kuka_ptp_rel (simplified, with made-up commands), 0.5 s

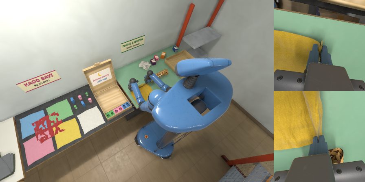R joints -12 19 83 -2 -96 -79, 572 -119 892, 13 0 -99, 99 0 13, 2. L joints -12 20 82 -1 -95 101, 575 120 892, 12 0 -99, 99 0 12, 9. Torso joints 745. Base. Camera -208 630 2323, 43 -33 -84, -54 -84 5

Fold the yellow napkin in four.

R: PTP_REL {A1 -2.28, A2 -10.82, A3 18.76, A4 -2.50, A5 1.91, A6 1.63}
R: GRIP(0.0)
L: PTP_REL {A1 -1.83, A2 -11.11, A3 19.20, A4 -2.32, A5 1.80, A6 1.28}
L: GRIP(5.0)
